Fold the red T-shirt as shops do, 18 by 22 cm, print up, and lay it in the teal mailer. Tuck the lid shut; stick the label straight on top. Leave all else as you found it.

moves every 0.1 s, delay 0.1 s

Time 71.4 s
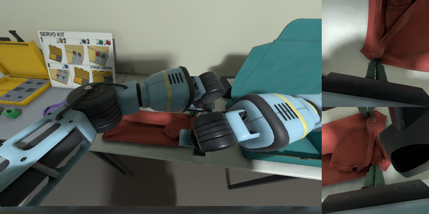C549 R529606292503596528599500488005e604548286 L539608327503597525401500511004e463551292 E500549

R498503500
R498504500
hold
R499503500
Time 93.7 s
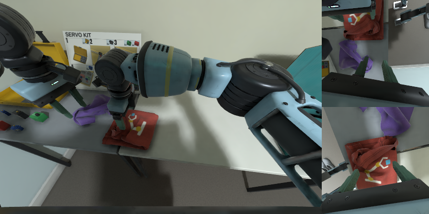C549 R466590313490599502512500599095e546538295 L433570303500600500459500409039e371535262 E500549

R503500499500501501500
R508500497500501502500
R515500495500501505500
R520501493501501507500
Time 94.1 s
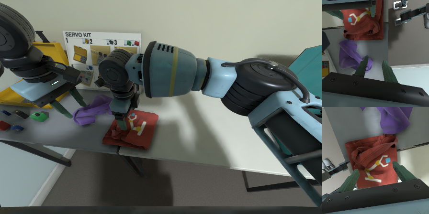C549 R468590312487599502513500599095e549539295 L433570303500600500459500409039e371535262 E500549

R522501492501501508500e539505503
R520501492501501509500e539504501
R518502493501501510500
R515503494501501509500
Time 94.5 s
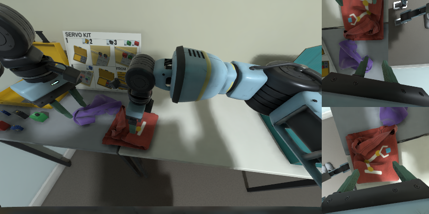C549 R477591309475597504515499599095e565541297 L433570303500600500459500409039e371535262 E500549

R512504495500502508500
R509506496500501506500
R508511497501501505500
R507515497501501505500
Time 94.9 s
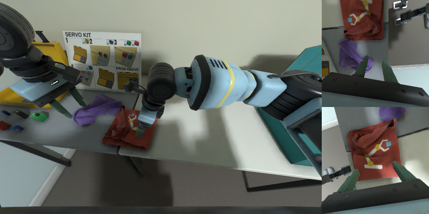C549 R482593307464593506516500599095e577545296 L433570303500600500459500409039e371535262 E500549

R505518497500501504500
R503518498500501504500
R502515499501500503500
R501510500
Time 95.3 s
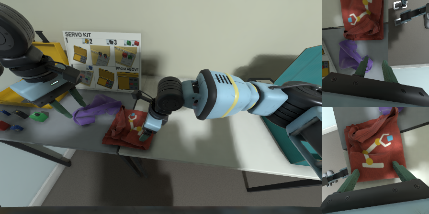C549 R484600306458591507518501598095e583551294 L433570303500600500459500409039e371535262 E500549

R500504500500500501500
hold
hold
hold
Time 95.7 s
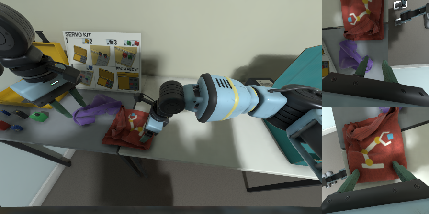C549 R484602306457590507518500598095e584553293 L433570303500600500459500409039e371535262 E500549

R500501500
R500502500
R500503500
R500503500
R500503500
